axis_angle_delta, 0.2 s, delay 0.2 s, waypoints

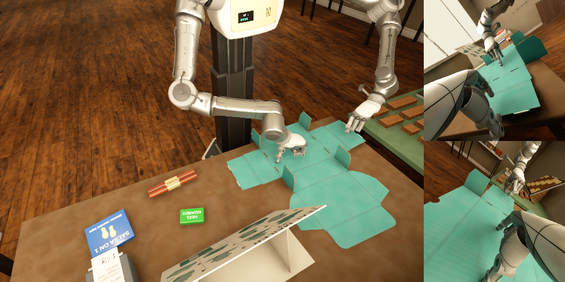R 539 -34 814, 1 1 -100, 9 100 1, 75, tips 8 -13 132, 17 111 135, 7 47 81, -11 43 72. L 539 268 827, 9 -24 -97, -30 92 -26, 26, tips 15 -20 123, 17 -78 123, 6 -47 80, -11 -44 72. Base. Camera 1080 -537 1595, -68 21 -70, 37 93 -8

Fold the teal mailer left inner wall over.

right position: -0.1 -0.2 -1.5; rotation: 0.76 0.36 0.54 0.5; gripper: 6.0; thumb: 0.1 0.7 0.1; index: 0.0 -1.2 0.2; middle: 0.0 -0.1 0.0; ring: 0.0 0.0 -0.1
left position: 0.1 -0.8 1.3; rotation: -0.51 0.86 0.04 0.5; gripper: 1.0; thumb: 0.2 -0.9 -0.2; index: 0.0 0.0 0.1; middle: 0.0 0.0 0.0; ring: 0.0 0.0 0.0
base: -0.1 0.0 0.0
